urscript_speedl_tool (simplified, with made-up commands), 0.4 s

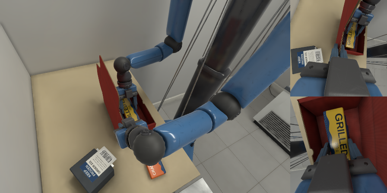R -7 633 479, 20 90 -39, -90 1 -43, 60. L -19 499 296, -31 70 64, 88 -5 48, 8. Base. Camera 1559, 9 74 67, 99 -12 0

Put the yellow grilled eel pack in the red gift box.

right: speedl(in_tool([-0.006, 0.001, 0.015, -0.01, 0.00, -0.01]), a=5)
right: rq_move(55)
left: speedl(in_tool([0.000, 0.000, 0.000, 0.00, 0.00, 0.00]), a=5)
left: rq_move(234)
set_base([0.000, 0.000, 0.000])
